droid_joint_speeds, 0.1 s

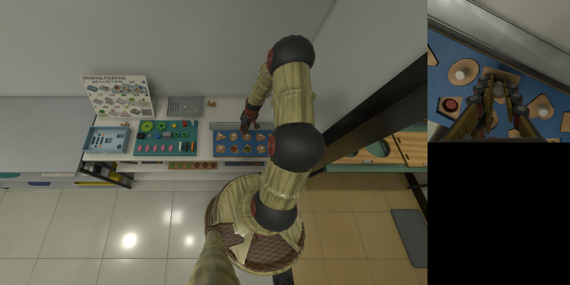R joints 13 32 36 95 0 16 -32, 530 -111 899, 1 0 -100, 32 -95 1, 15. Torso joints 397. Base. Camera 39 180 1866, 41 -7 -91, -17 -99 0

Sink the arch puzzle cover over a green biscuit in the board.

[0.11, -0.35, 0.21, 0.47, -0.14, -0.31, -1.30, 0.93, 0.000, 0.000, 0.000, 0.00]
